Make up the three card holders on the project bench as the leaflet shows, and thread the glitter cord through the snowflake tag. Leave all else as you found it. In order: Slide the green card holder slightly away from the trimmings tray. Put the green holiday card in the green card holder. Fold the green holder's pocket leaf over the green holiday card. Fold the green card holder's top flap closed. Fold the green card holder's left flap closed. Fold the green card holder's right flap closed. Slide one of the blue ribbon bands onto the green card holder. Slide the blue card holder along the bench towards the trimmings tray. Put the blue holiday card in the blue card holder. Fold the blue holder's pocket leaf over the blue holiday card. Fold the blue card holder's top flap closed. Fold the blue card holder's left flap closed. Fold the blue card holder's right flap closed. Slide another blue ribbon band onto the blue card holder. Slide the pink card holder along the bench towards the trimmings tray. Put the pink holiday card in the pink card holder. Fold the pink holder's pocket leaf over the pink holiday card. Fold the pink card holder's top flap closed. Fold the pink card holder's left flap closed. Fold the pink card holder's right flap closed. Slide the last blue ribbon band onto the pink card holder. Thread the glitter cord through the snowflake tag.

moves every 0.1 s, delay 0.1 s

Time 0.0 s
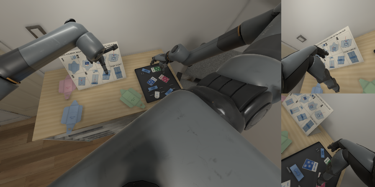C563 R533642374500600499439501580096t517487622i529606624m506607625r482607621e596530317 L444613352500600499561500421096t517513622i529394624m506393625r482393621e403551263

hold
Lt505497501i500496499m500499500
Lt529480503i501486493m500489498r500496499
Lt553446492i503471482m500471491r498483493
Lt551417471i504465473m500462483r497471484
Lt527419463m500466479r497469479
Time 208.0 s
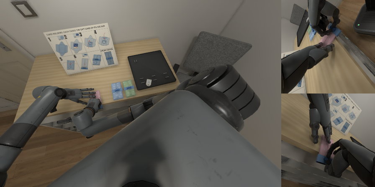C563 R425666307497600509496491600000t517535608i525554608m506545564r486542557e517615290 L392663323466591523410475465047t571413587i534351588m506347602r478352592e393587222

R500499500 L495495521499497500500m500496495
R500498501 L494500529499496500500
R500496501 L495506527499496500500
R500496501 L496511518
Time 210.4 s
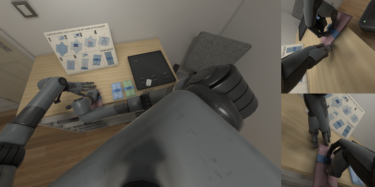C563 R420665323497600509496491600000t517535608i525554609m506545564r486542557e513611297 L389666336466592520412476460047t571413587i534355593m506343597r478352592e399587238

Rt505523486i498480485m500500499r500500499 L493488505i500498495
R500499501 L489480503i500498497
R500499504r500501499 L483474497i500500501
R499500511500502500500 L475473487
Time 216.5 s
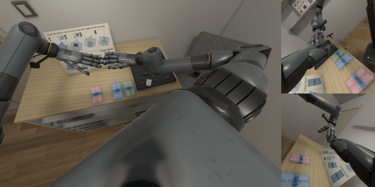C563 R469615347448585506416447515016t563599577i531623611m506640612r479636604e596567317 L423611341507600505402508484047t571413587i534354592m506344598r478352593e397568251

Rt503496502i497465494m500455498r504451500 Lm500499499
Rt503497502m500474494r503463492
hold
Ri500497498m500495497
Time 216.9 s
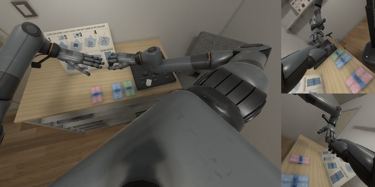C563 R469615347447585506416447515000t566595579i527583606m506588614r484582607e596567318 L424611341505600505401506485048t571413587i534354592m506344597r478353594e397568251

hold
Lm500500499 B506500497
B519500492
B533500485
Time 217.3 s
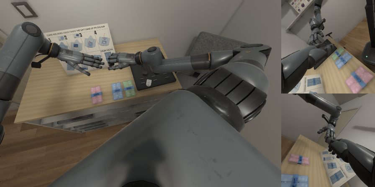C563 R469615348447585507417447515000t567595580i527581605m506585611r484579605e596567318 L423611342504600505401505485047t571413587i534354592m506344598r478354595e397568251

B540499482
B537499483
B524500490
B509500496
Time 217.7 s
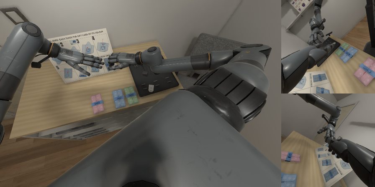C564 R470616347448585506416448515000t567595580i527581605m506585611r484579605e599567314 L424613341505600504401506485047t571413587i534354592m506344597r478354595e400568247

B500500490
B498500476
R507497492 B499500460
L504499502 B499500447
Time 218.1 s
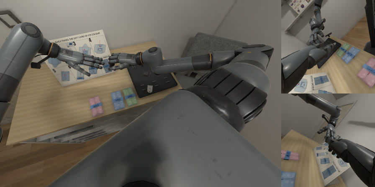C563 R470615347448585507416447515000t567595580i527581605m506585611r484579605e596566319 L424611341505600505401506485047t571413587i534354592m506344597r478354595e397568250

R498504510 B500500438
B501500432
B501500428
R503497495 L503497496501501500500 B500500427
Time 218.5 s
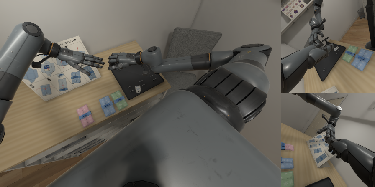C563 R470616347448585506416448515000t567595580i527581605m506585611r484579605e595566318 L424612341505600504401506485047t571413587i534354592m506344597r478354595e398568247

B500500429
B500500433
B500500441
L496502501 B500500453
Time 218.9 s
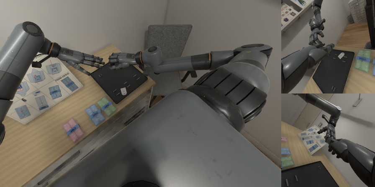C563 R469615348447585506417447515000t567595580i527581605m506585611r484579605e594567320 L424611342505600505401505486047t571413587i534354592m506344597r478354595e396568249

R498500499 B500500466
R499499498 L499499497 B500500479
R499499498 L500499497500499500500
R498500499 L499500499
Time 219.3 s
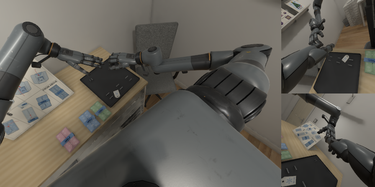C563 R469615347447585506417447515000t567595580i527581605m506585611r484579605e596567318 L424611341505600505401505486047t571413587i534354592m506344597r478354595e397568251

hold
L498500500
hold
hold
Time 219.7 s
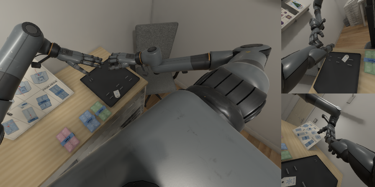C563 R469615347447585506416447515000t567595580i527581605m506585611r484579605e597567317 L424612341505600505401506485047t571413587i534354592m506344597r478354595e398568251

hold
hold
hold
hold
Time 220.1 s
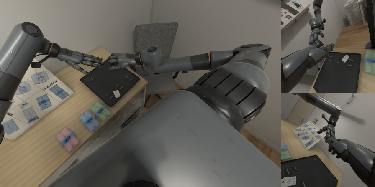C563 R469615347447585506416447515000t567595580i527581605m506585611r484579605e596567318 L424611341505600505401506485047t571413587i534354592m506344597r478354595e397568251

R500503500e500503500 L500503500e500503500
R500509500e500509500 L500509500e500509500
R500515500e500515500 L500515500e500515500
R500519500e500520500 L500519500e500519500
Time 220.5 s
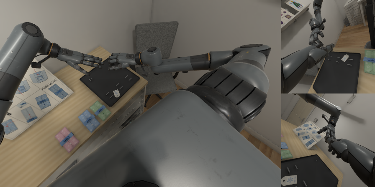C563 R469615347447585506416447515000t567595580i527581605m506585611r484579605e596566318 L423612341505600505401506485047t571413587i534354592m506344597r478354595e397567251

R500523500e500523499 L500524500e500522500
R500526500e499525499 L500526500e501524500
R500524500e500523499 L500523499e501523500
R500518500e500519500 L500518500e500519500
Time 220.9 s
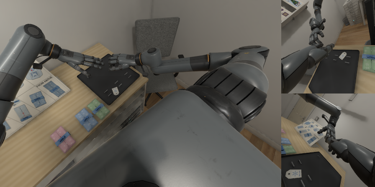C563 R469617347447585506416447515000t567595580i527581605m506585611r484579605e596567317 L424613341505600505401506485047t571413587i534354592m506344597r478354595e397567251

R500518499e500518500 L500518500e500518500
R500518500e500518500 L500518500e500518500
R500518500e500518500 L500518500e500518500
R500518500e500519500 L500519500e500518500
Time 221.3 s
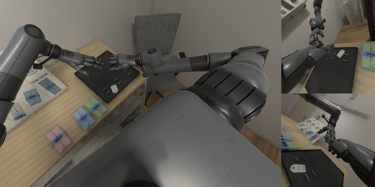C563 R469617347447585506416447515000t567595580i527581605m506585611r484579605e596567317 L424613341505600505401506485047t571413587i534354592m506344597r478354595e398568251

R500518500e500518500 L500518500e500519500
R500519500e500519500 L500518499e500519500
R500518500e500518500 L500518499e499518500
R500518500e500518500 L500518500e499518500
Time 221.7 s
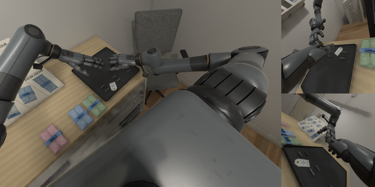C563 R469617347447585506416447515000t567595580i527581605m506585611r484579605e596568317 L424613341505600505401506485047t571413587i534354592m506344597r478354595e398568251

R500518500e500519500 L500518500e500519500
R500519500e500519500 L500519500e500519500
R500519500e500518500 L500519500e500519500
R500518499e500518500 L500518500e500519500
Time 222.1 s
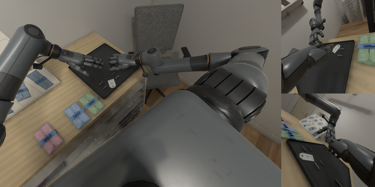C563 R469617347447585506416447515000t567595580i527581605m506585611r484579605e596567317 L424613341505600505401506485047t571413587i534354592m506344597r478354595e397567251

R500516499e501516500 L500516500e499518500
R500512500e501513501 L500512500e499516500
R500505500 L500505500
R500501500
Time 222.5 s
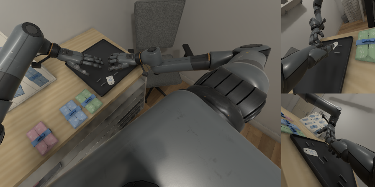C563 R469615347447585506416447515000t567595580i527581605m506585611r484579605e596566318 L424611341505600505401506485047t571413587i534354592m506344597r478354595e397567251

hold
hold
hold
L500501500
R503501501502499502500
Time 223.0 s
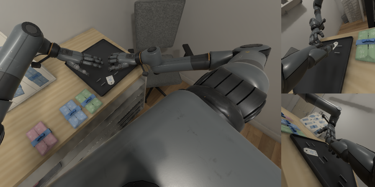C563 R469615347447585506416447515000t567595580i527581605m506585611r484579605e596567318 L424611341505600505401506485047t571413587i534354592m506344597r478354595e397568251

R508501503506498505500
R513502504511498508500
R515503502515500509500
R514503495519503510500
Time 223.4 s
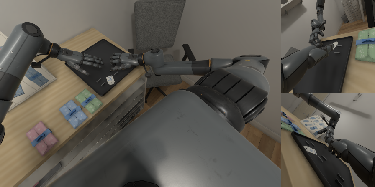C563 R472615349441580512420440508000t567595580i527581605m506585611r484579605e599575310 L424612341505600505401506485047t571413587i534354592m506344597r478354595e397568251

R511503488521507510500 L500500499
R505502483521511508500
R499501481519514505500
R494500482517516503500
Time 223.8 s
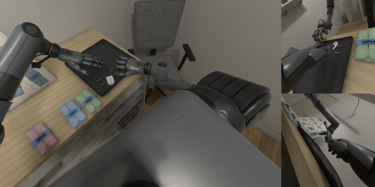C563 R476616345434563541429429495000t567595580i527581605m506585611r484579605e597596281 L424612341505600505401506485047t571413587i534354592m506344597r478354595e397568251

R491499485514515501500
R491499490509512499500
R493499495506508499500
hold
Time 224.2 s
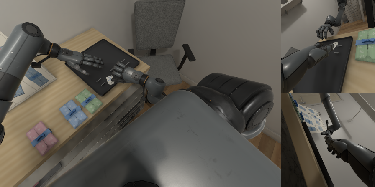C563 R474615340445551566430429495000t567595580i527581605m506585611r484579605e583607253 L424612341505600505401506485047t571413587i534354592m506344597r478354595e397568252

R500500500500501500500
hold
hold
R506500494498499501500
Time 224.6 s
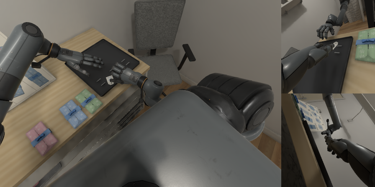C563 R473615339447549569429430496000t567595580i527581605m506585611r484579605e579608249 L424612341505600505401506485047t571413587i534354592m506344597r478354595e397568251

R513502488496497503500
R523506480493496505500
R532510472490494506500
R534517468488493505500
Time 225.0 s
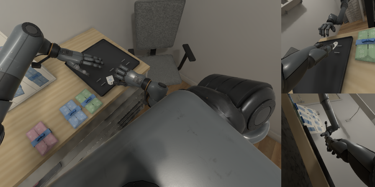C563 R478616334443551564432426498000t567595580i527581605m506585611r484579605e583603243 L424612341505600505401506485047t571413587i534354592m506344597r478354595e397568251

R531525469486493504500
R525534473485494503500
R519542477486496501500e505490492
R512547481486499499500
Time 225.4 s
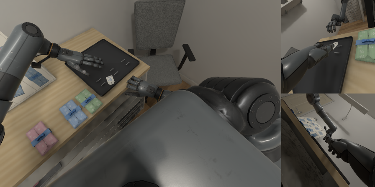C563 R492627320434558547437423507000t567595580i527581605m506585611r484579605e591591234 L424612341505600505401506485047t571413587i534354592m506344597r478354595e397568251

R506550485486502497500
R501552488487506495500
R497551490488510494500
R494546494489514493500e473510485
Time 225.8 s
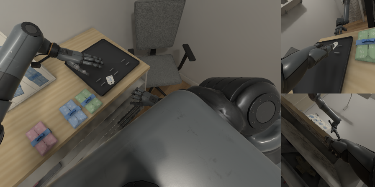C563 R495649313437569536435428524000t567595580i527581605m506585611r484579605e588592232 L424611341505600505401506485047t571413587i534354592m506344597r478354595e397568251

R490539499490515493500e470511486
R481525509494511495500
R474513520497507497500
R469505528
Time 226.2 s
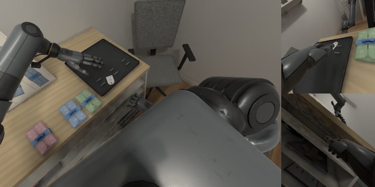C563 R490666313450579537437438546000t567595580i527581605m506585611r484579605e575598227 L424611341505600505401506485047t571413587i534354592m506344597r478354595e397568252

R466501532499501499500
R465499533
R465499533
R465499533
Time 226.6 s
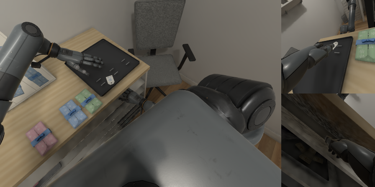C563 R476667326453580537437440549000t567595580i527581605m506585611r484579605e567609238 L424611341505600505401506485047t571413587i534354592m506344597r478354595e397568251

R466499532
R467499531
R468499530
R470500528
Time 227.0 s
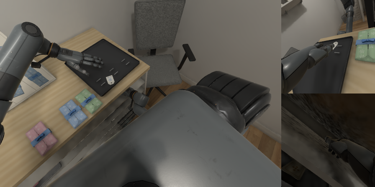C563 R460667341453580537437440549000t567595580i527581605m506585611r484579605e557618253 L424611341505600505401506485047t571413587i534354592m506344597r478354595e397568251

R472500527
R473499526
R473499525
R473500525
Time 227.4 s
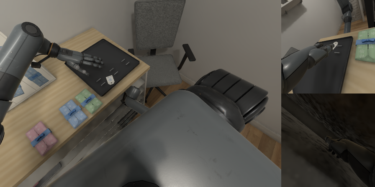C563 R447667353453580537437440549000t567595580i527581605m506585611r484579605e546621265 L424611341505600505401505485047t571413587i534354592m506344597r478354595e397568251

R473500525
R474499524
R477499522
R483499516
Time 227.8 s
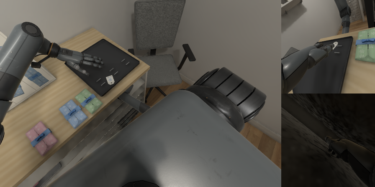C563 R435668364453580537437440549000t567595580i527581605m506585611r484579605e534621276 L424611341505600505401506485047t571413587i534354592m506344597r478354595e397568251

R489500510
R495500505
R499499501
hold
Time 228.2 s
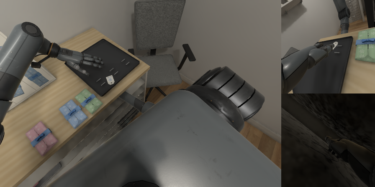C563 R430668369453580537437440549000t567595580i527581605m506585611r484579605e528619281 L424611341505600505401506485047t571413587i534354592m506344597r478354595e397568251

hold
hold
R500501500500500501500
R500503500
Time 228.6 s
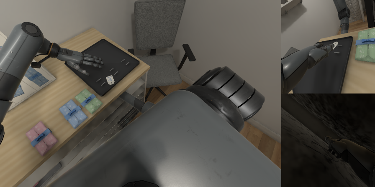C563 R430667369453580537437440549000t567595580i527581605m506585611r484579605e528619281 L424611341505600505401506485047t571413587i534354592m506344597r478354595e397568251

R500503500
R500504500
R500504500
R500504500
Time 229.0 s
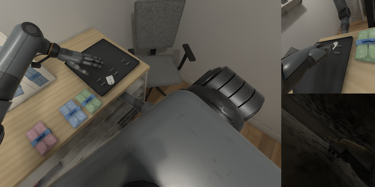C563 R430669369452580537437440549000t567595580i527581605m506585611r484579605e527619281 L424611341505600505401506485047t571413587i534354592m506344597r478354595e397568251

R500504500
R500499500
hold
hold
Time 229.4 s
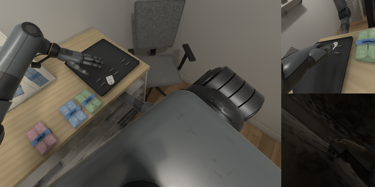C563 R429669369452580537437439549000t567595580i527581605m506585611r484579605e526619281 L424611341505600505401506485047t571413587i534354592m506344597r478354595e397568251

hold
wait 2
R500501500
R502502499
R510502490
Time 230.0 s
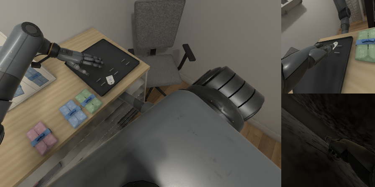C563 R429669369452580537437440549000t567595580i527581605m506585611r484579605e526619281 L424611341505600505401506485047t571413587i534354592m506344597r478354595e397568251

R521502481
R531502472
R538502465
R541502461m500497499
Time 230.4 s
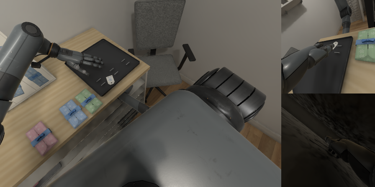C563 R438669362452579537437439549000t567595580i527581605m506587611r484579605e535621273 L424611341505600505401506485047t571413587i534354592m506344597r478354595e397568251

R541502461
R541502461
R541502461m500497500
R541502461m500497500
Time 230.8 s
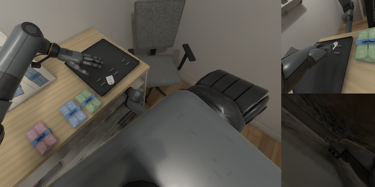C563 R456669345452579537438439549000t567595580i527581605m506586610r484579605e552619256 L424611341505600505401506485047t571413587i534354592m506344597r478354595e397568251

R541502461
R542502461
R541502461m500496500
R540502462
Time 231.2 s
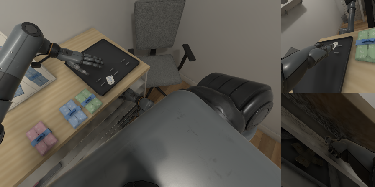C563 R473669328452579537438439549000t567595580i527581605m506586610r484579605e564611240 L424611341505600505401506485047t571413587i534354592m506344597r478354595e397568251

R536502467
R522503480
Rm500501500
R500500500m500503500
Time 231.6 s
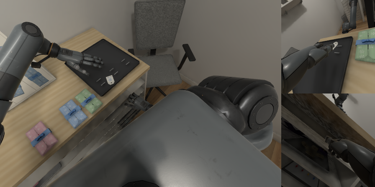C563 R488670315452579537438439549000t567595580i527581605m506582610r484579605e572601228 L424611341505600505401506485047t571413587i534354592m506344597r478354595e397568252

R500500500
hold
R499499500
R498497502
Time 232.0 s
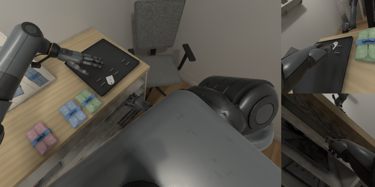C563 R488670315452580537438439549000t567595580i527581605m506585610r484579605e572601228 L424611341505600505401506485047t571413587i534354592m506344597r478354595e397568251

R499492501
R502487497
R511483489
R518482483
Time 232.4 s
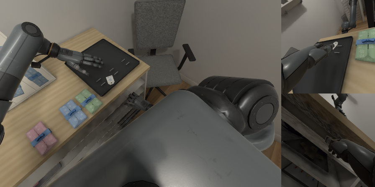C563 R488667315452580537437440549000t567595580i527581605m506585610r484579605e573600227 L424611341505600505401506485047t571413587i534354592m506344597r478354595e397568251

R518485483
R513489487
R507495494
R502499499
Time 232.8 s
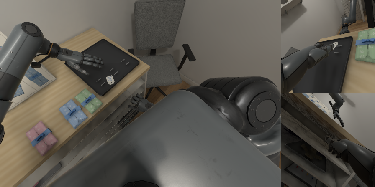C563 R495660308452580537438440549000t567595580i527581605m506585610r484579605e578591221 L424611341505600505401506485047t571413587i534354592m506344597r478354595e397568251

hold
hold
Rt502498501i500501502m500499500
Rt511480513i500506511m500491497r500495499
Rt507449532i501515518m500474488r502480492
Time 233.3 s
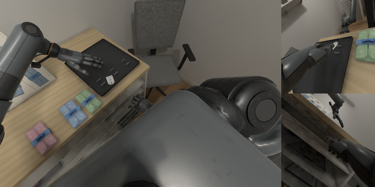C563 R495660308452580537438439549000t568594580i527582606m506584610r484579605e579590221 L424611341505600505401506485047t571413587i534354592m506344597r478354595e397568251

Rt480420542i501517516m500465474r502467477
Rt446411532i501514509m500471472r502468466
Rt448438515r501480471
Rt462465500i500505500m500495491
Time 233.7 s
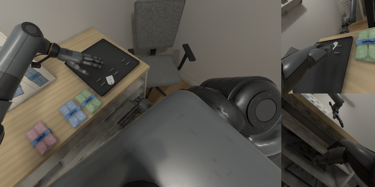C563 R495660308452580537438439549049t544510625i529602624m506548584r487544578e579590221 L424611341505600505401506485047t571413587i534354592m506344597r478354595e397568251

Rm500498494r500498493
Rt492494498m500498495
hold
Rt498507501i500494501
